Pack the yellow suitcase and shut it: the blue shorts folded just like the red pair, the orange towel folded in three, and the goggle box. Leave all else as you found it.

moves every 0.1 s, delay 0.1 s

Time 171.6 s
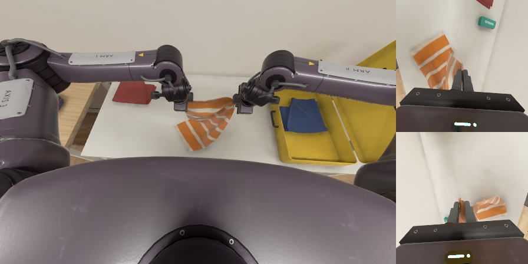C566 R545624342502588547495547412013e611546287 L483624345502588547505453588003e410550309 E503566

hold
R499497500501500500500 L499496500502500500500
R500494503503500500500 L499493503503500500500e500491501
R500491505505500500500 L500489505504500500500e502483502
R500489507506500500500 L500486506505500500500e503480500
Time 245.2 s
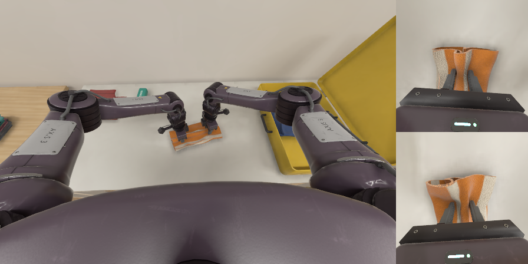C560 R515671352500600500533500406036e568570311 L475672338500600499467501594028e421567303 E497560

R501502498499500499504
hold
hold
R502503497500500500490 L500502498499500500493
R502502497500500500490
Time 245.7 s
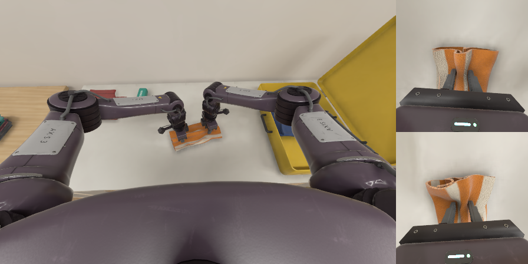C560 R515671352500600500533500406031e567570311 L475672338500600499467501594023e421567303 E497560

L500503498
R502503497499500499500
hold
R502502498 L500503497500500500496
R502502498499500500490 L500503497500500500490
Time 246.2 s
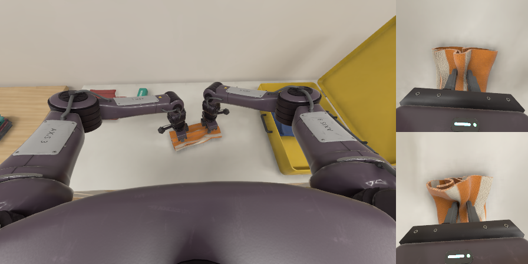C560 R515671352500600500533500406022e567569311 L475672338500600499467501594022e421567303 E497560

R501503498499500500490 L500503497500500500490
R502503497500500499492 L500503497499500501491
R502502497
R502502498499500500493 L499503497500500500492
R502502498499500500493 L499503497500501500492
